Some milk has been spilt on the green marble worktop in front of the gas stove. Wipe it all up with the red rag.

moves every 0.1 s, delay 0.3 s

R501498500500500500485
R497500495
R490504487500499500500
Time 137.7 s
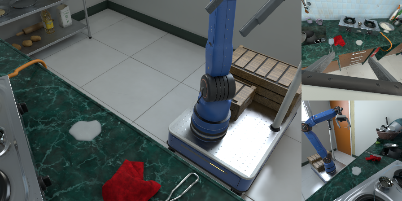C542 R551579416432566467455499590128

R483509478500497501500
R477512472499496501500
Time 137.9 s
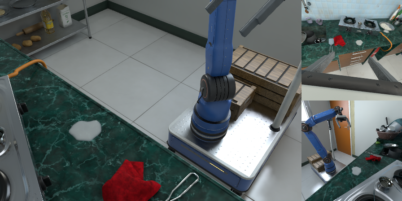C542 R551579415432566467455499590128

R473514467499496501500
R470516464499496501500
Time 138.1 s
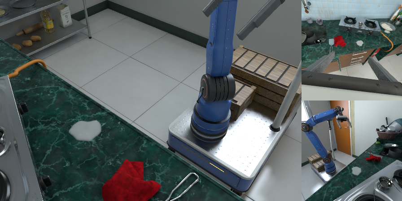C542 R548581413433566467455499589120

R470519461499495501500
R470520462498495502500
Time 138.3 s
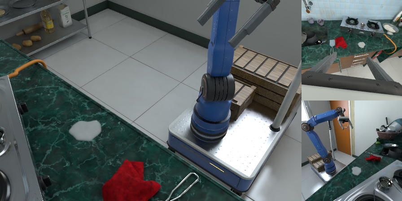C542 R543584406433565464452499588113

R470522463498495502500
R470523463499495501500
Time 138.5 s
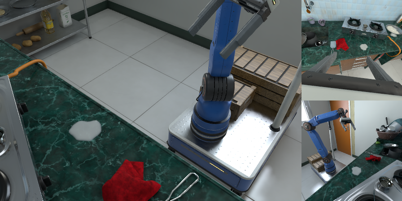C542 R535589397435565462449499586113

R470525463499496501500
R471526464499496501500
